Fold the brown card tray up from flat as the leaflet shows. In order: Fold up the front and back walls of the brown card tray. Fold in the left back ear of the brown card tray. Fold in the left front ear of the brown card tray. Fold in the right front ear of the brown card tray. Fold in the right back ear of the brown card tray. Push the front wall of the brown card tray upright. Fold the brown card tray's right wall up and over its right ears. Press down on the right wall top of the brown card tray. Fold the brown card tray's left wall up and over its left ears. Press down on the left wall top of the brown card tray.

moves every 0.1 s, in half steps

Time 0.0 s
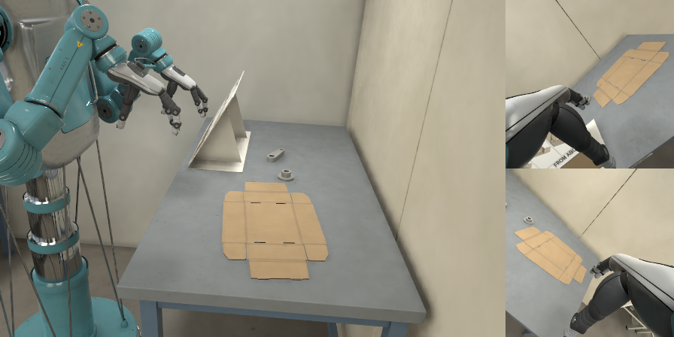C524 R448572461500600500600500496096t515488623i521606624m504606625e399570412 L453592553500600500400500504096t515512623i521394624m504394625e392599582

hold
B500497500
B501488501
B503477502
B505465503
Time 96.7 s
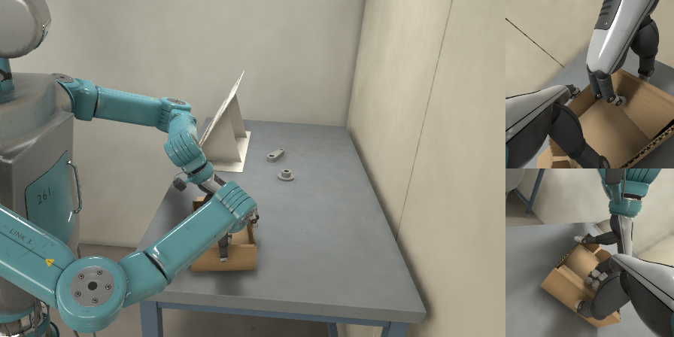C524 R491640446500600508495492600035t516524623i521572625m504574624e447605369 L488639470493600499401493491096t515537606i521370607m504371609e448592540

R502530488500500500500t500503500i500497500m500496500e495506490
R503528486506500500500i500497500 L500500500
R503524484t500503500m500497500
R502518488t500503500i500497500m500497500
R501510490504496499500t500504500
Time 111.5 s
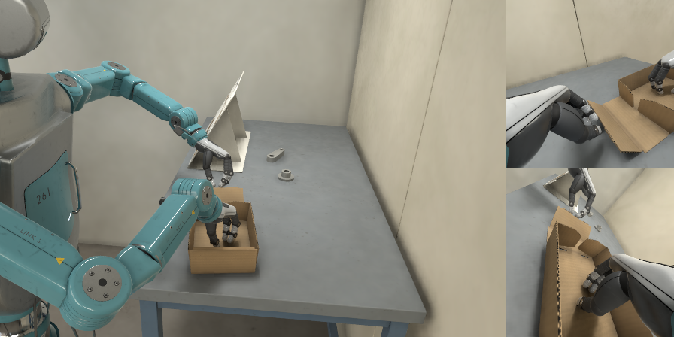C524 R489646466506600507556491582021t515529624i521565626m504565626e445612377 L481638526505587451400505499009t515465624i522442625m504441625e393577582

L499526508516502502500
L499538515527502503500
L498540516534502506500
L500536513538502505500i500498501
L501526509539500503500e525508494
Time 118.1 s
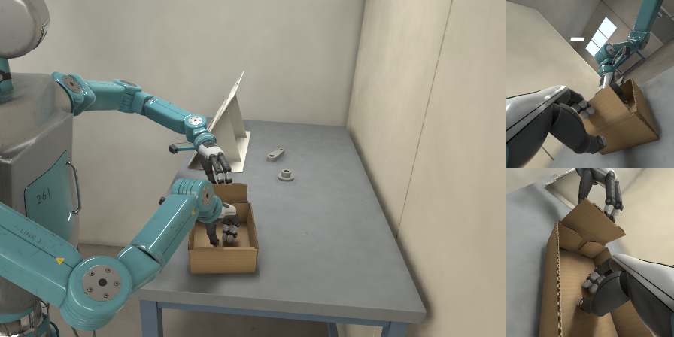C524 R489646466506600507556491582021t515529624i521565626m504565626e445612377 L484627501528581448461559571047t515484624i521422625m504422625e403590578

L513516481498512499500
L517522470496516499500
Rt502499501 L513524464496518499500
L509522463504520501500t500497500i500501500m500501500
L508518465517520506500t500499500i500499500
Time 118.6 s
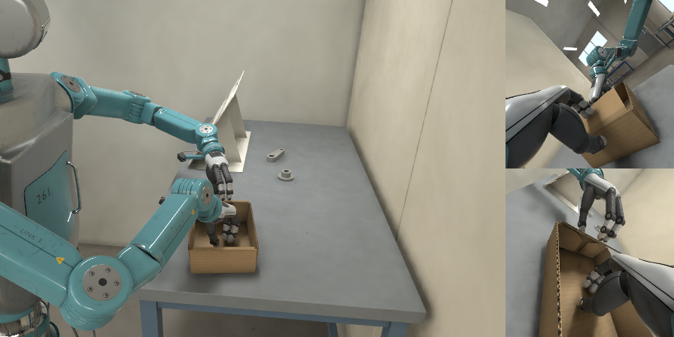C524 R489646466506600507556491582021t515529624i521565626m504565626e445612377 L486632493520581444473559576047t515484624i521424625m504421625e411597573

L508514473526518509500i500498500
L506510483531512509500
L506508489531510509500
L505508491531510509500
L505510493531510509500i500501500
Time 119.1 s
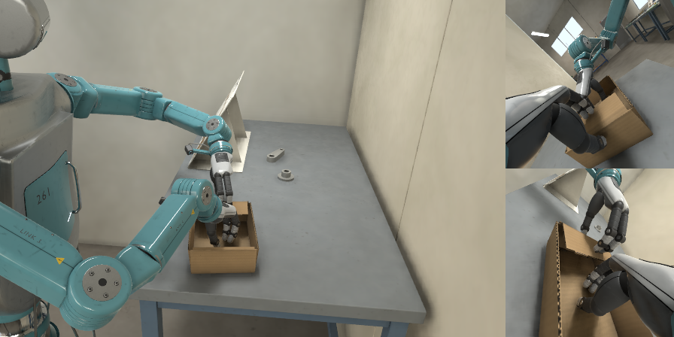C524 R489646466506600507556491582021t515529624i521565626m504565626e445612377 L487634490508594466478535591048t515485624i521422625m504422625e422592569

L505510493528508506500m501500500
L506510496524508504500m501501501
L504512495523510506500t499499500
L503516497521508506500t500497500i500501500
L503520499520504505500t501488498i500507499m500503499
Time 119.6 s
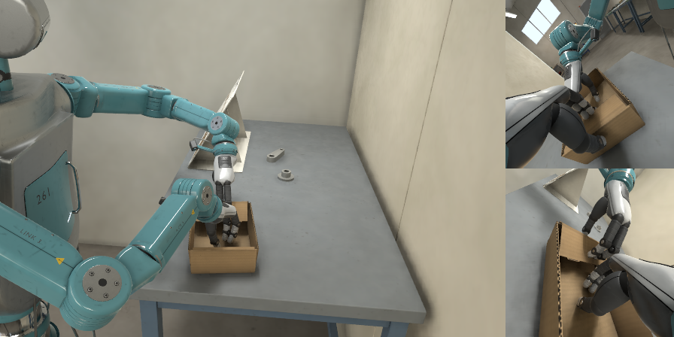C524 R489646466506600507556491582021t515529624i521565626m504565626e445612377 L487637489502599487484514598045t515483624i521423625m504423625e430589564

L503526503516500503500t501481497i500512499m500505499
L502530505512500502500t501488498i500506499m500503499e508496494
L501530509t501492499i500503500m500505499
L500530511496500501500t501491499i500505500m500504500
L502530513492500499500t501491499i500505500
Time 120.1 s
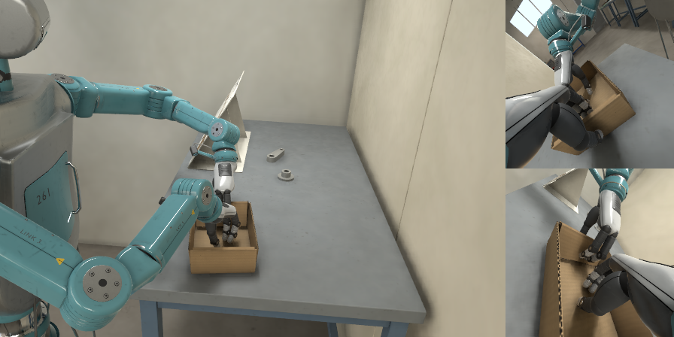C524 R489646466506600507556491582021t515529624i521565626m504565626e445612377 L487643491501600492484508598028t516473623i521431625m504429624e431589563

L502526513t500491499i500508499m500504500
L502518513496502499500t500491498i500509498m500505499
L502510511494506500500t500491498i500509498m500505499
L502506511487506500500t501490497i499510497m500505499
L502504511480504497500i499512497m500505499
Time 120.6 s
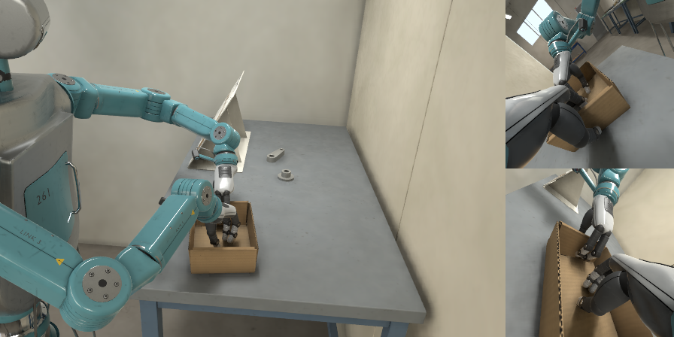C524 R489646466506600507556491582020t515529624i521565626m504565626e445612377 L487645493502599484488516598018t516466622i521434624m504433624e429591564

L500502511476500496500t500490497i499513496m500506498
Rt502498501 L500500511473500497500t500490497i500514496m500507498
L503498510477500498500t501489497i500514496m500507498
Lt501488496i500514495
L502496505494498498500t501487496i499514495m500506498
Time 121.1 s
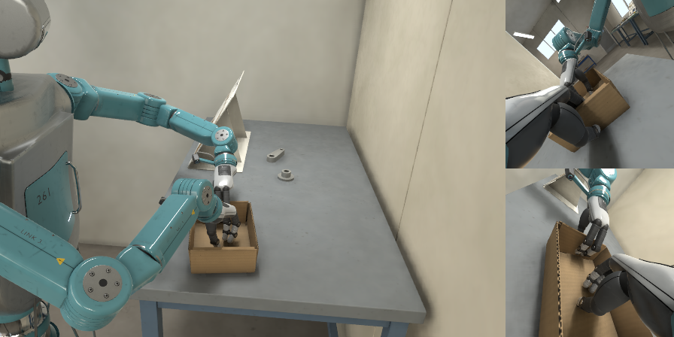C524 R489646466506600507556491582021t515529625i521565626m504565626e445612377 L487645494503595469489532594011t516464622i521439624m504437624e425596566

Lt501486496i499514495m500506498
L502498501506500500500t501485495i499514495m500506498
L504500495520502503500t501484494i500512496m500505499
L505504493530500504500t501483493i500513495m500505499
L503508492534500506500t502481493i500514495m500505499e531468485
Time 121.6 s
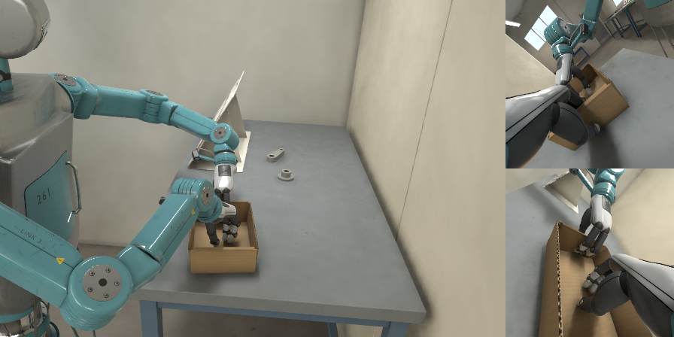C524 R489646466506600507556491582021t515529625i521565626m504565626e445612377 L487645494502599483488517598004t516462622i521443623m504442623e427593565

L504508495528500504500t502479492i499514495m500505499
L503508497516500502500t502478491i499515494m501506498
Lt502475489i498516493m501506498
L502510501t502474488m500507497
Rt501497500
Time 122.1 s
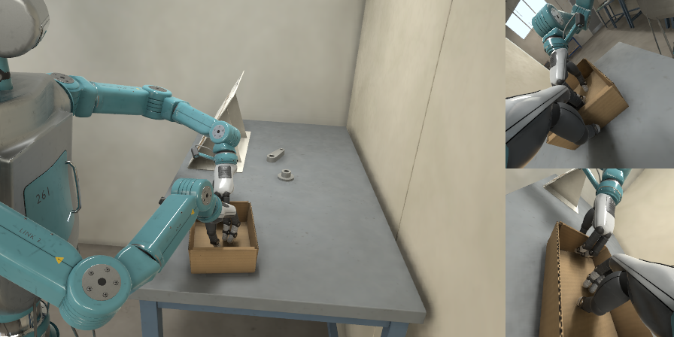C524 R489646466506600507556491582020t515529625i521565626m504565626e445612377 L486645494501600493488507599004t515462623i519444623m504443623e430589563

Lt502479492i500513495m500505498
Lt501493498i501504499m501502500
Rt502497501 Lt501500500i501500500m501499500
Lt501501500i501499500m501499500
Lt500501500i500498500m500498500
Lt500502500i500498500m500497500
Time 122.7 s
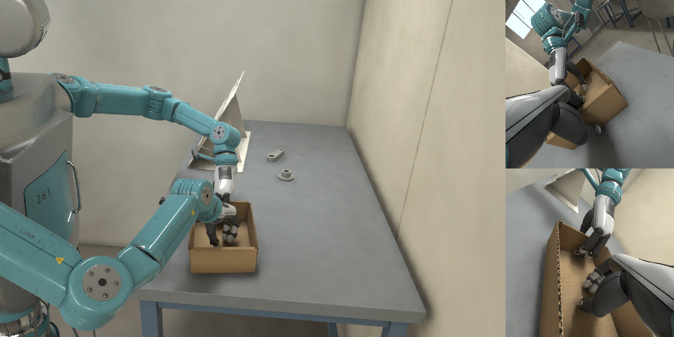C524 R489646466506600507557491582021t515529624i521565626m504565626e445612377 L487646494501600493488507599009t516465623i520442624m505441624e430589563

Lt500507500i500494500m500493500
Lt500512500i501488501m500490501
Rt502498502 Lt500509500i501490501
Lt500505501
Lm499498501
hold
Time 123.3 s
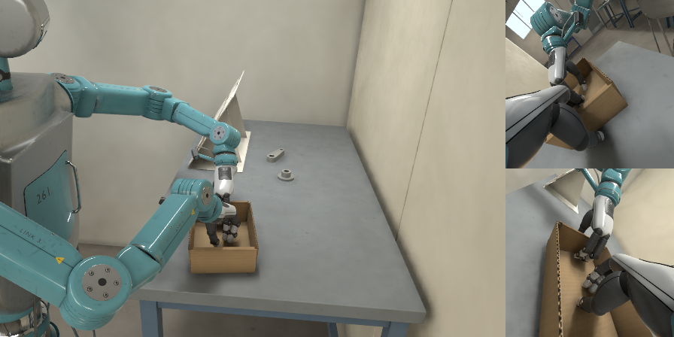C524 R489646466506600507556491582021t515529625i521565626m504565626e445612377 L487646494501600493488507599031t515476624i521430625m504430625e430590563

Rt502497501
Li500500501
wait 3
L499468502t500502500i500498500m500498500
L496434505
L497422508
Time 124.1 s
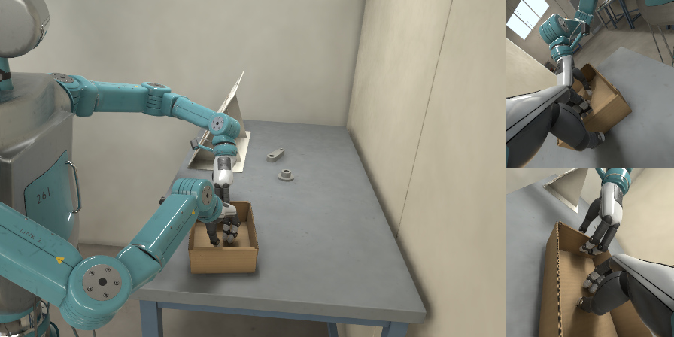C524 R489646466506600507556491582021t515529625i521565626m504565626e445611377 L486637494501600493488507599035t515478624i521428626m504428625e430587564

L498436512
L501462522
Rt501497500 L499490527
L501508520
L503520510
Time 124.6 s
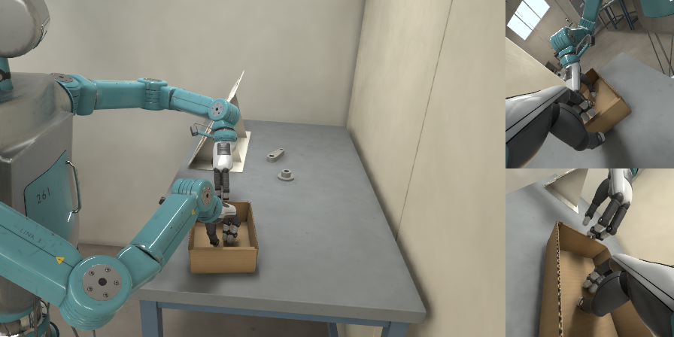C524 R489646466506600507556491582021t515529624i521565626m504565626e445612377 L485631499501600493488507599035t515478624i521428626m504428625e427584567

L504524501
L502526501
L501526503
L501520504m500498503
L501500504m500497504
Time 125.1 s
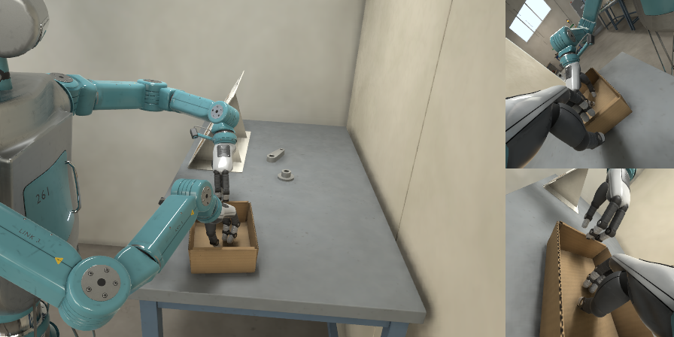C524 R489646466506600507556491582021t515529624i521565626m504565626e445612377 L485632498502600492488508599034t515478624i521428626m504430623e427585567

Rt502496502 L501480504m500496504e504482501
L501480503
L502488501m501500500
Lm500501499
hold
hold
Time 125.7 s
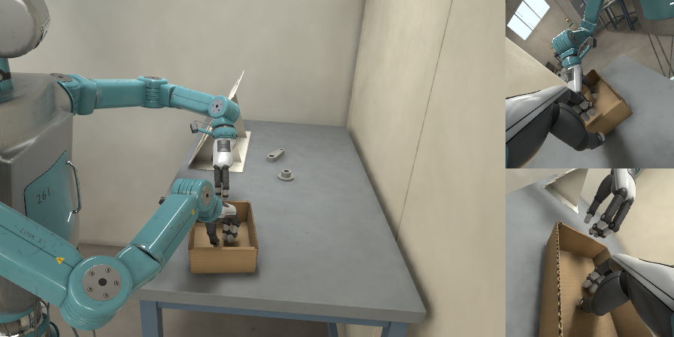C524 R489646466506600507556491582021t515529624i521565626m504565626e445612377 L485629499501600493488507599036t515478624i521428626m504427626e427582567

R499486497t502491501i500505500m500505500 L502480501498492499500
R501446498t502484501i500510500m500511500 L500458500498484499500
R502410501t500487500i500509500e524458498 L496446501496478499500
R498406499t499496499e524452498 L492450499496476499500
R496416494t498502499 L489456500496474499500
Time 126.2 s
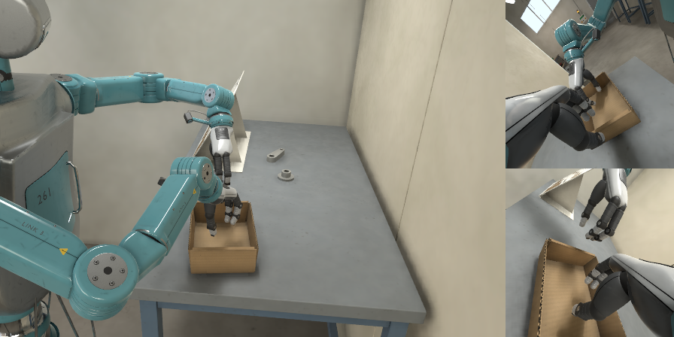C524 R489632466506600507557491582045t516515625i521575626m504575626e449605376 L485619499503600492474509596036t515478624i521428626m504428626e424579570

R495424485503502499500 L485460499496474499500
R487430466503506497500 L481466500496474499500
R478434443505506498500t500501500 L477472498496474499500
R469440425505506498500 L475480498496474499500
R469450421 L475486498496476499500
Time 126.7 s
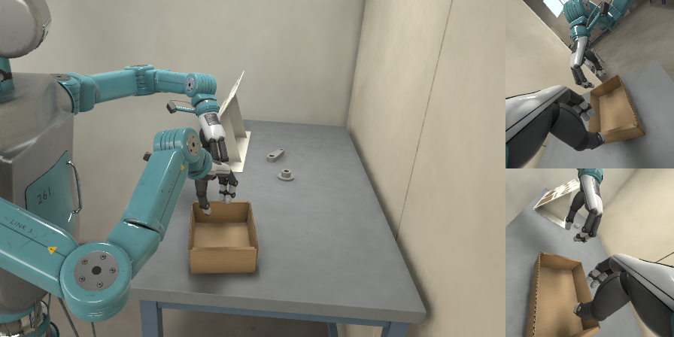C524 R484613455508599510560487579042t515518624i521575626m504576626e449599366 L480611498507599490452512587036t515478624i521428626m504428626e416575575

R478470448501502498500 L484494498498486499500
R492490480500502500500
hold
hold
L500500500500500500500
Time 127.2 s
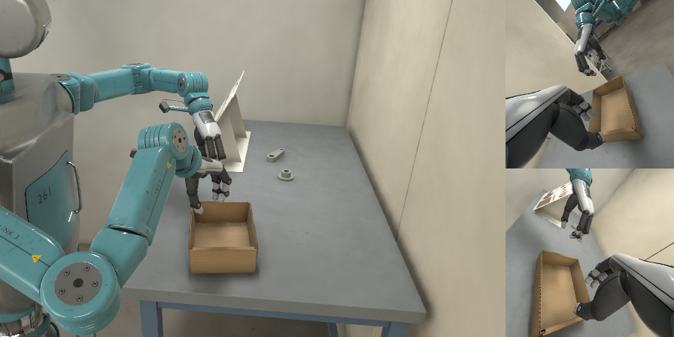C524 R482609448509599511561486578042t515518624i521575626m504576626e447598361 L478610498508599489446513583036t515478624i521428626m504428626e414574576

hold
hold
hold
hold
hold
